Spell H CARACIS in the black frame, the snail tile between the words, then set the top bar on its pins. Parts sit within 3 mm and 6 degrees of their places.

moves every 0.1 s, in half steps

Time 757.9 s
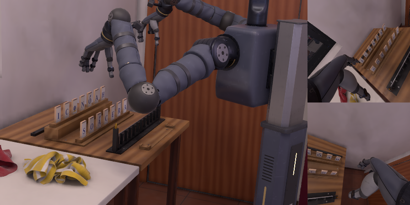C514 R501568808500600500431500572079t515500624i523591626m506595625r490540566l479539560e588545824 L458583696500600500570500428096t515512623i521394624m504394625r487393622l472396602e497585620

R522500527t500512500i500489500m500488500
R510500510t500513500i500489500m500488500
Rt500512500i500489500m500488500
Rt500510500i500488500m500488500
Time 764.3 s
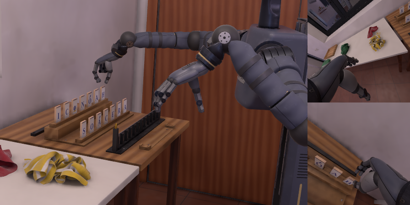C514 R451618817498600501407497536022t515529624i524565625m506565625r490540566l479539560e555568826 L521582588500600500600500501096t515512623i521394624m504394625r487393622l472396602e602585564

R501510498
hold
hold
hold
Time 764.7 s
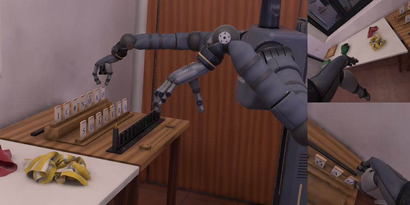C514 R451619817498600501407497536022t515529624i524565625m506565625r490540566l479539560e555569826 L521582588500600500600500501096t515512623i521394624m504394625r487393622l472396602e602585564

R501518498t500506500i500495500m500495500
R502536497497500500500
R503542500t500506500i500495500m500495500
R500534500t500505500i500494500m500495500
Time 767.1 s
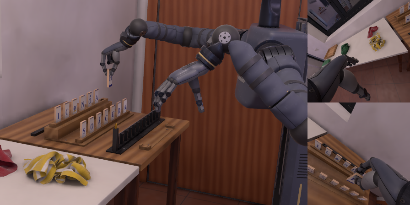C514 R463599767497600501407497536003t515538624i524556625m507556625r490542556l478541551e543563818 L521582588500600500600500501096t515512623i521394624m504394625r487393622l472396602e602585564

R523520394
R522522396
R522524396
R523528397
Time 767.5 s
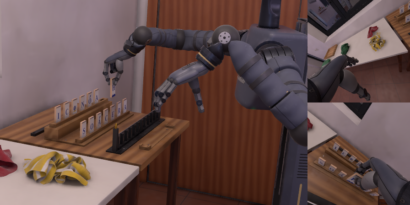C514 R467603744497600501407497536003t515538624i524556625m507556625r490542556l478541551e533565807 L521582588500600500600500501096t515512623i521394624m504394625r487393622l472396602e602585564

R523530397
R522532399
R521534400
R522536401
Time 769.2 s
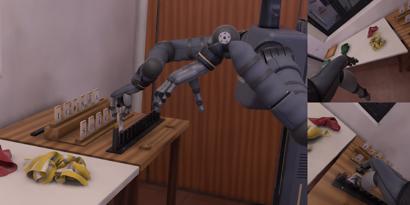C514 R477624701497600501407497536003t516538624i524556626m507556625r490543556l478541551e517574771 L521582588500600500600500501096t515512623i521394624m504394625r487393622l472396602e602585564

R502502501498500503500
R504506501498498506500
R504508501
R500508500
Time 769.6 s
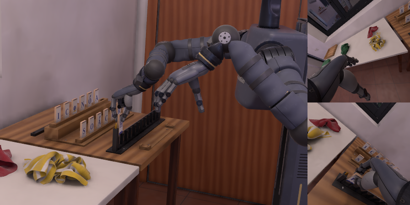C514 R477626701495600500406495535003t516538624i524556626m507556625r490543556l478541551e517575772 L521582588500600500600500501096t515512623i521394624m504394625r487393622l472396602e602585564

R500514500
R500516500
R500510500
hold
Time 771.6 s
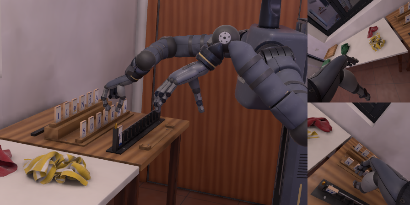C514 R469620716495600500406495535022t515529624i524565625m506565625r490540565l478540558e520571784 L521582588500600500600500501096t515512623i521394624m504394625r487393622l472396602e602585564

R449496600l500500501
R448506598501502498500
R449516597
R457528583l501499501
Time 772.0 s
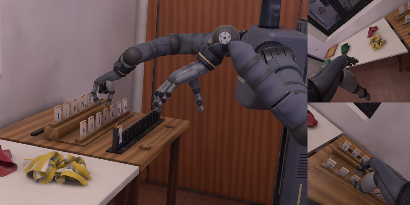C514 R457622739497600500407497536022t515528624i524565625m506565625r490540566l478540559e526569797 L521582588500600500600500501096t515512623i521394624m504394625r487393622l472396602e602585564

R467538566501500498500
R482536537
R494528511
R501518498
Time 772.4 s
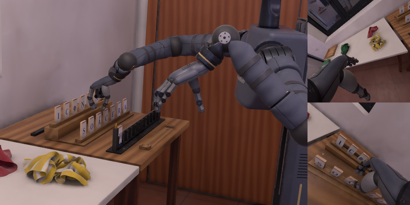C514 R454629746498600501407498536022t515528624i524565625m506565625r490540566l479539560e528572800 L521582588500600500600500501096t515512623i521394624m504394625r487393622l472396602e602585564

R501510498
hold
hold
hold
R501516498t500504500i499495500m500496500
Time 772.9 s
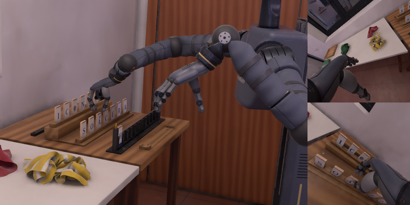C514 R454630746498600501407497536022t515528624i524565625m506565625r490540566l479539560e528572800 L521582588500600500600500501096t515512623i521394624m504394625r487393622l472396602e602585564

R501534498t500505500m500495500
R500542500t500505500i500494500m500495500
R500536500t500504500i500494500m500495500
R500522500t500504500i500494500m500495500
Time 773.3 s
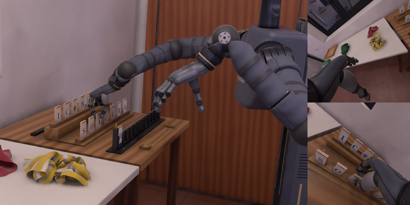C514 R454637745498600501407497536010t515534624i524558626m506559625r490540566l479539560e528576799 L521582588500600500600500501096t515512623i521394624m504394625r487393622l472396602e602585564

Rt500504500i500494500m500495500
Ri500495500m500495500
Rt500502499i500498499m500499499
Rt501509497i499496498m500497498r500500499l500501499
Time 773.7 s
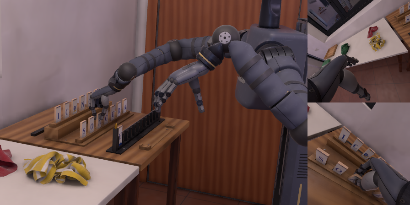C514 R454638745497600501407497536005t515535625i524554626m506555626r490540566l479539560e528576799 L521582588500600500600500501096t515512623i521394624m504394625r487393622l472396602e602585564

R500498500t501516495i498493497m500495497r500500497l500500497
R500480500t502519493i498491496m500493496l501500497
R501454498r500500497l501500497
R510428487i497490496m499492496r500500497l501501497
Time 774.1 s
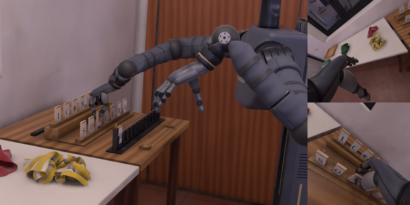C514 R454634745498600501407497536003t515537624i525554625m507556625r490540563l479539557e528574799 L521582588500600500600500501096t515512623i521394624m504394625r487393622l472396602e602585564

R521412473t502517494
R536420452m499491496r500500497l500500498
R551438433l500500498
R559462422r500500497l500500498
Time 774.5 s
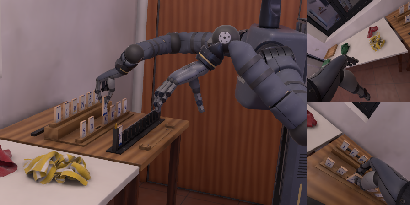C514 R460619738497600501407497536003t515537624i523555626m506555625r491540560l479540554e526568798 L521582588500600500600500501096t515512623i521394624m504394625r487393622l472396602e602585564

R563478417
R567496415
R566510417r499501499l500501499
R555526428
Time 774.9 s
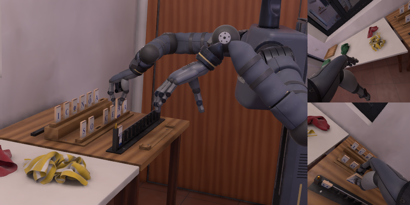C514 R475616718497600501407497536003t515537624i523554626m506555625r490540558l479540552e521568787 L521582588500600500600500501096t515512623i521394624m504394625r487393622l472396602e602585564

R541536446
R523536470r500501499l500501499
R507528490
R502518501
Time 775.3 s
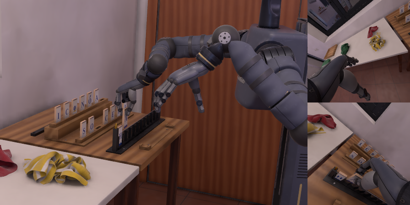C514 R481623710497600501407497536003t515537624i523554626m506555625r490542557l478542551e519572781 L521582588500600500600500501096t515512623i521394624m504394625r487393622l472396602e602585564

R500510503r500502499
R499504502
hold
hold
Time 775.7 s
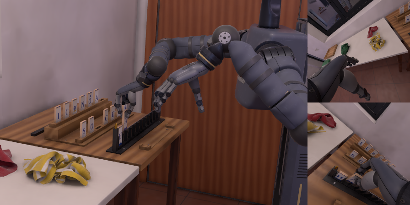C514 R481624711497600501407497536003t515537624i523554626m506555625r490543556l478542551e519573781 L521582588500600500600500501096t515512623i521394624m504394625r487393622l472396602e602585564

hold
R498502499498502499500
R497506498497504500500
R497508498
R500510500
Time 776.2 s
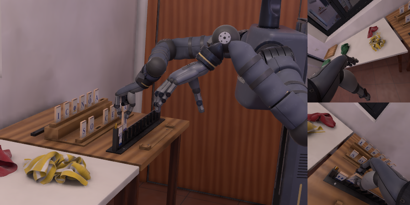C514 R480626710497600500407498537003t515537624i523554626m506555625r490543556l478542551e519573781 L521582588500600500600500501096t515512623i521394624m504394625r487393622l472396602e602585564

R500512500
R500514500
R500510500
hold
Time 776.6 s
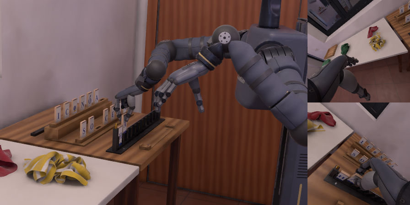C514 R480628710497600500407498537003t515537624i523554626m506555625r490543556l478542551e519575781 L521582588500600500600500501096t515512623i521394624m504394625r487393622l472396602e602585564

hold
hold
R502518501
R502534501t502513496i499493498m499494498
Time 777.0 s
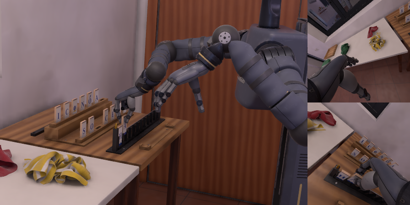C514 R480631710497600500407498537003t515537624i523555626m506555625r490543556l478542551e519575781 L521582588500600500600500501096t515512623i521394624m504394625r487393622l472396602e602585564

R500540500t501504499i500498499m500498499e506526499
R500534500t500499500i500501500m500501500
R500522500t500498500i499502500m500502500
R500508500t500497500i500503500m500503500
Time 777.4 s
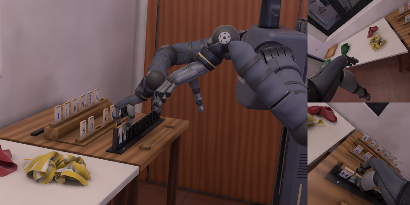C514 R480637710497600500407498537008t515534625i523557626m506557625r490543556l478542551e520580780 L521582588500600500600500501096t515512623i521394624m504394625r487393622l472396602e602585564

Rt500496500i500504500m500504500
R500496500t500494500i500509500m500508500r500498504l500499504
R500478500r500499503l500499503
R498454503r500498506l501498505
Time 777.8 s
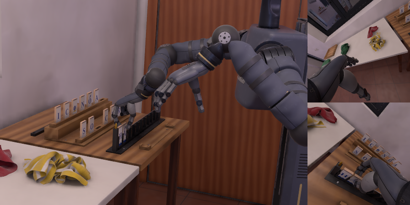C514 R480635710497600500407498537020t515529625i523564626m506564625r490542559l478541553e520579780 L521582588500600500600500501096t515512623i521394624m504394625r487393622l472396602e602585564

R486430515r500499504l500500503
R469416527r500500504l500500503
R450424542r500500502l500500502
R436440557r500500502
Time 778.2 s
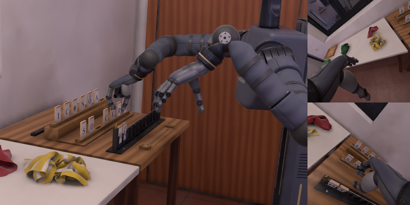C514 R472618717497600500407498537023t515528625i523566626m506565625r490541564l478540558e520570785 L521582588500600500600500501096t515512623i521394624m504394625r487393622l472396602e602585564

R425458566r500500502l500500501
R419468569r500500502l500500501
R418478571502498501500r500499501
R418484571r500499501
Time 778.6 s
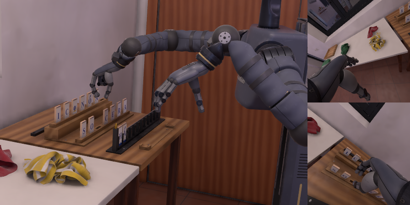C514 R455612732498600500407498536023t515528625i523566626m506565625r490540566l478540559e522565791 L521582588500600500600500501096t515512623i521394624m504394625r487393622l472396602e602585564

R420492572l501499501
R418498571
R417504573
R419510569
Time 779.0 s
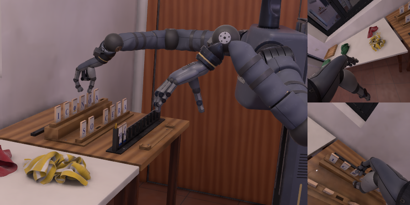C514 R437611748498600500407498536023t515528625i523566626m506565625r490540566l479539559e523564793 L521582588500600500600500501096t515512623i521394624m504394625r487393622l472396602e602585564

R432522559502500501500
R449530544
R473532522
R492528507
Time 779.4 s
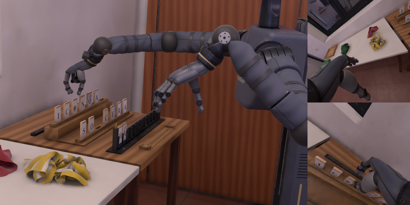C514 R428617756498600501407498536023t515528625i523566626m506565625r490540566l479539559e521566789 L521583588500600500600500501096t515512623i521394624m504394625r487393622l472396602e602585564

R501518498
R501510498
hold
hold
